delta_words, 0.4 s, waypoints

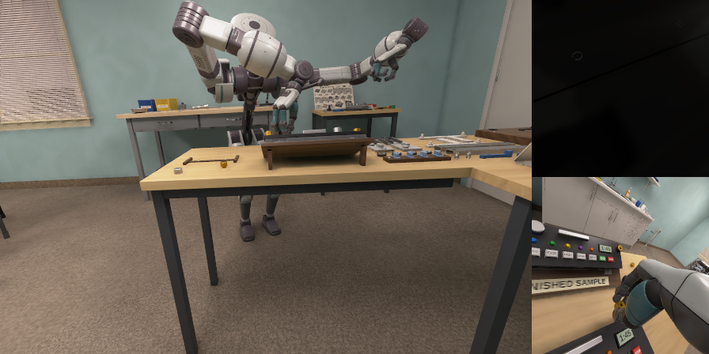R 70 130 937, -4 100 -3, -69 -5 -72, 11, tips 22 41 153, 34 70 154, 9 74 154. L 600 -49 1308, 0 100 1, 100 0 -2, 4, tips 25 -41 134, 26 -75 135, 9 -54 93. Base. Camera 969, -2 31 95, 100 5 0

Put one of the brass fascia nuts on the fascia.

R left 25 up 9 away 23 ccw 48 close 11t501512496i499494498m500494498 L right 0 cw 1t500500500i501500500m500499500 B500500500
